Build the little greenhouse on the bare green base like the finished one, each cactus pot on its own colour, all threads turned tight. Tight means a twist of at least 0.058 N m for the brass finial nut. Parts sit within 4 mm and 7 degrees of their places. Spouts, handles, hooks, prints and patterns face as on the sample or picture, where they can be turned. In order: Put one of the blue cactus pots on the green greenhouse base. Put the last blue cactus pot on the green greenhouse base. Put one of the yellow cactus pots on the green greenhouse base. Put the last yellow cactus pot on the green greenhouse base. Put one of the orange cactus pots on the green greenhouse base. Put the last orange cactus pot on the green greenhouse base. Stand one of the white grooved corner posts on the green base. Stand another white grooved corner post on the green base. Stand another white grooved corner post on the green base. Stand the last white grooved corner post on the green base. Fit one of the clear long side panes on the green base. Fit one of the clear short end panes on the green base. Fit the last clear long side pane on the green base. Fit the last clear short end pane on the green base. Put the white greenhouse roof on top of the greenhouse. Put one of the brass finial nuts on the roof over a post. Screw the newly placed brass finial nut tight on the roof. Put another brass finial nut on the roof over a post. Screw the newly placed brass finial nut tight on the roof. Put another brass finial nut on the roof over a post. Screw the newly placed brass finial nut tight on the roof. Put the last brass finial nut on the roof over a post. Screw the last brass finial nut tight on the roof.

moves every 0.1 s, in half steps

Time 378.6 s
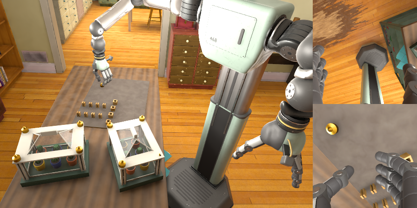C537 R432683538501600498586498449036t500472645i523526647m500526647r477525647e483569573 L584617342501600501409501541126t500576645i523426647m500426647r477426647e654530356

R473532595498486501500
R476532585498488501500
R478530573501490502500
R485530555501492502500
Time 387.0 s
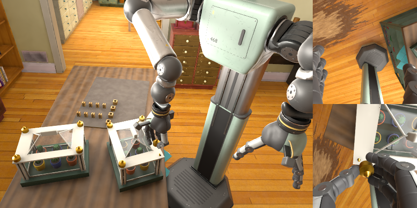C537 R515656392499600501444499583020t500483645i523511645m500521647r477512645e492555456 L585617341501600501409501541126t500576645i523426647m500426647r477426647e655530356

R507520487498492501500t500502500i500503501m500493498r500503501
R502516499498490501500
R501508504500454500500t500504498i500501500m500491497r500501500
R501502504500414500500t500505498m500492498
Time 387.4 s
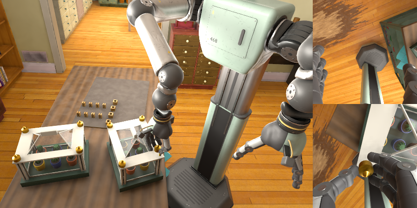C537 R516660390499600500430499571021t500481645i523513646m500520647r477514646e495556453 L584617341501600501409501541126t500576645i523426647m500426647r477426647e655530356

R500498503500396500500t500504498m500493498e511478494
R501496504500392500500t500505498m500492498
R501496504500390500500t500508498i500498500m500490497r500498500
R501498504500398500500t500509497m500489497
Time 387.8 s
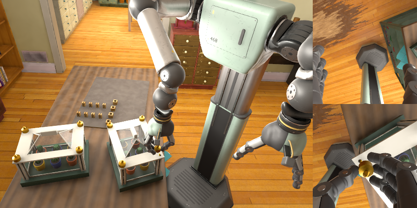C537 R517660390498600499400498500021t500482645i523513646m500520647r477514645e497550452 L585617341501600501409501541126t500576645i523426647m500426647r477426647e655530356

R498498504500436500500t500510496i500497499r500497499
Rt500508497m500490497
Rt500506498i500501500m500491497r500501500
Rt500504499
